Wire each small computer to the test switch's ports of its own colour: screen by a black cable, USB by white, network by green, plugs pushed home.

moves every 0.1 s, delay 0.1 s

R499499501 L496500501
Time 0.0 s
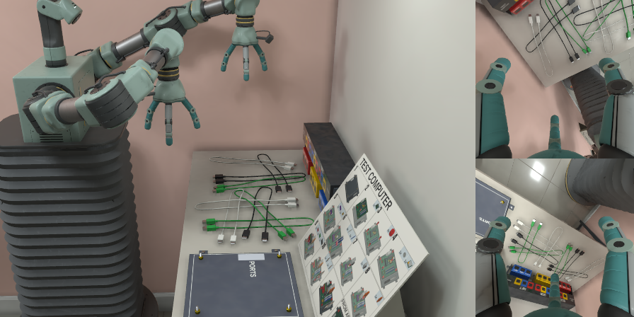C524 R453630589500600500496500600142t500418647i571541647m429541647e427589526 L506609676500600500504500400142t500582647i571459647m429459647e442573695

B501497500
B503491500
L497500501 B506481499
B509471499
B511462498
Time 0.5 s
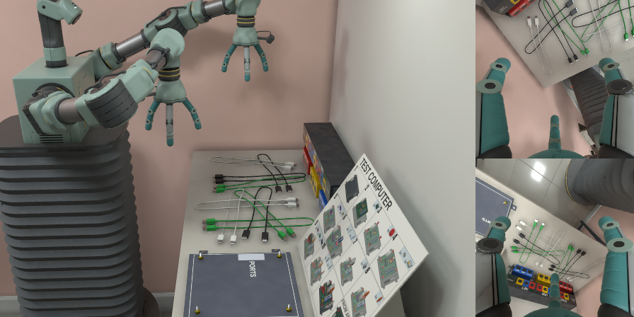C524 R454629587500600500496500600142t500418647i571541647m429541647e428589523 L507609674500600499504499400142t500582647i571459647m429459647e443574691

B514454498
B516447498
B518442498
B518439498
B519437497
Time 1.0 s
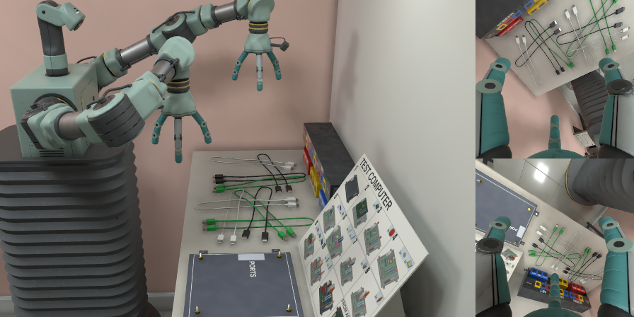C524 R462630561500600500496500600142t500418647i571541647m429541647e436589499 L516609648500600500504500400142t500582647i571459647m429459647e452574666

B519436497
B519437497
B519439498
R498498502 B518443498
B516449498
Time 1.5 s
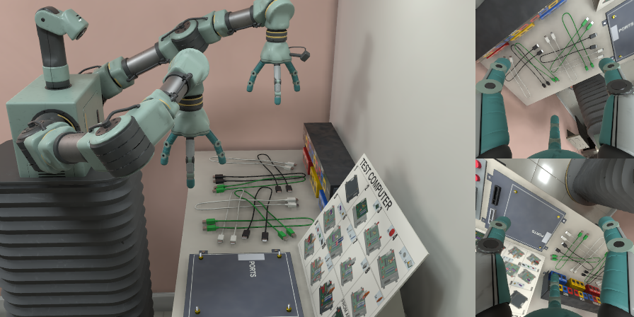C524 R472630527500600500497500600142t500418647i571541647m429541647e446589466 L527609613500600500503500400142t500582647i571459647m429459647e463573634

B513456498
B511464499
B508473499
B505482499
hold
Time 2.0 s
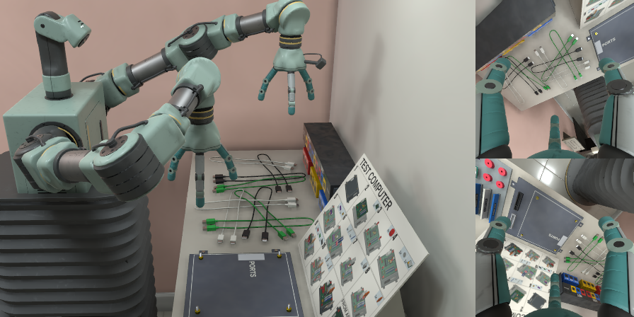C524 R480630504500600500498500600142t500418647i571541647m429541647e453589445 L535609590500600500502500400142t500582647i571459647m429459647e470573613

hold
hold
hold
hold
hold
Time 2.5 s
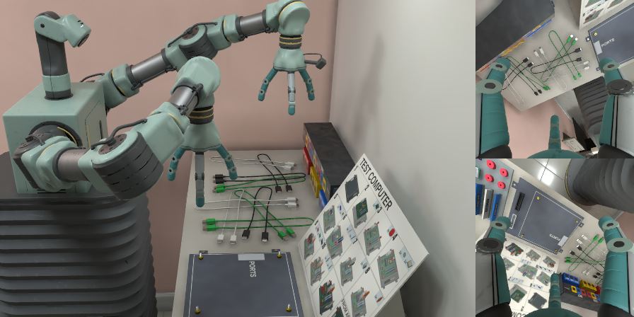C524 R479629505500600500498500600142t500418647i571541647m429541647e453589442 L535609591500600500502500400142t500582647i571459647m429459647e471573610

hold
hold
hold
hold
R499493497 L496501512498497499500t500492500i493504500m507504500
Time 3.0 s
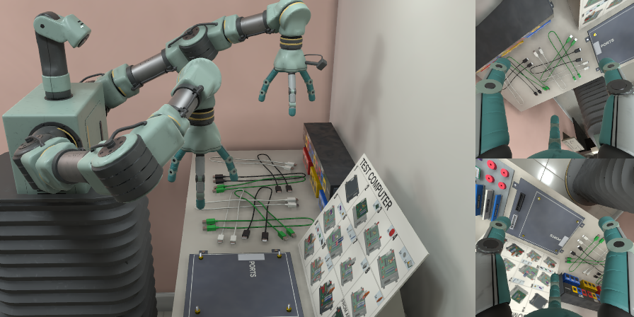C524 R480630504500600500498500600142t500418647i571541647m429541647e453589442 L535609590500600500502500400142t500582647i571459647m429459647e471573610

R499486490 L495501522495494497500t500488500i489506500m511506500
R499478484 L494501539491490494500t500489500i490506500m510506500
R498473482 L492500552487486492500t500492500i491505500m509505500
R499474483 L491500562485484491500t500494500i490506500m510506500
R499477485 L491500565484482490500t500495500i490506500m510506500
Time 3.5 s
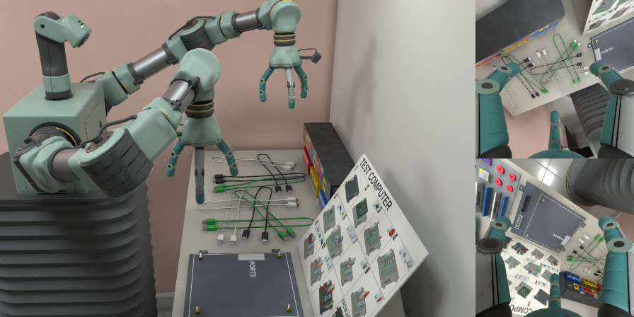C524 R480623498500600500498500600142t500418647i571541647m429541647e449586440 L534610603507599490514489402117t500567647i557467647m443467647e469572632

R499484488 L492501565484482490500t500494500i491505500m509505500
R499489492 L493501565484482490500t500493500i490506500m510506500
R499494495 L493501565484482491500t500492500i490506500m510506500
L493501565484482491500t500492500i490506500m510506500
L493501565484482491500t500491500i490506500m510506500
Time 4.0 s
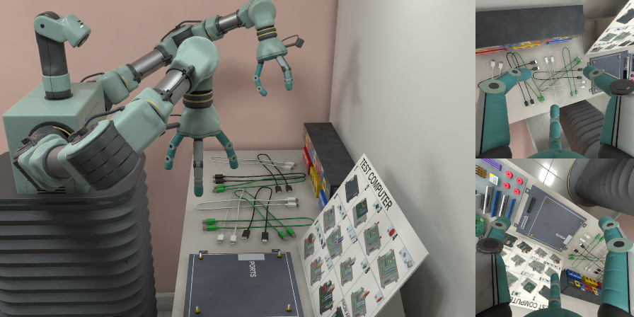C524 R480617494500600500498500600142t500418647i571541647m429541647e445582438 L532610631527592471536463415086t500557647i542476647m458476647e456582667

L492502565485482490500t500491500i490506500m510506500
L492502564485482490500t500492500i489506500m511506500
R499499500 L492502564485482490500t500489500i489506500m511506500
L493501564484482490500t500488500i489506500m511506500
L493501563484482490500t500487500i495503500m505503500
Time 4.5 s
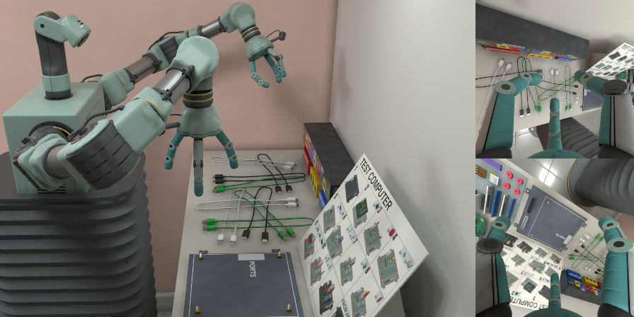C524 R480617494500600500498500600142t500418647i571541647m429541647e444582438 L530611659549578461549439438052t500542647i526485647m474485647e440595688

L494501559485483491500t500487499i495503499m505503499
L494501554487484492500t500487499i496502499m504502499
L495500544489487493500t500497499i494504498m506504498
R499499499 L495500535491489494500t500492496i484509493m516509493
L497499524494493496500t500499500i499501500m501501500
